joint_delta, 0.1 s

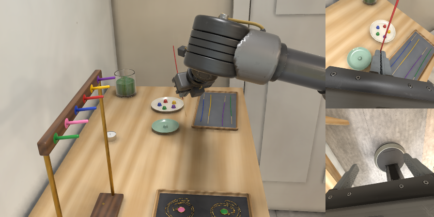R joints 138 -13 -111 81 -64 51 -172, 450 81 245, 0 0 -100, 0 -100 0, 110. L joints 32 111 -47 112 -36 -18 127, 428 708 116, 62 36 -69, 49 -87 -1, 2. Torso joints 595. Camera -597 638 579, 89 12 -45, 11 -99 -4

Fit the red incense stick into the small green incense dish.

R500499499499500500499500 L558515319550724322457499
